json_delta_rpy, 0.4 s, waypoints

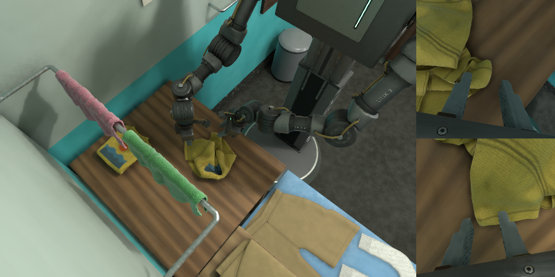R 522 -239 806, 2 4 -100, 62 78 4, 33. L 401 -159 820, 29 -45 -85, -84 -54 0, 36. Base. Camera 854 218 1882, -32 -33 -89, -68 73 -2

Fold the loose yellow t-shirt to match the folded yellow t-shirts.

{"right": {"position": {"x": -0.1, "y": -0.9, "z": -30.6}, "rotation": {"roll": -0.4, "pitch": -0.5, "yaw": 0.0}}, "left": {"position": {"x": 9.4, "y": -19.8, "z": -37.0}}}
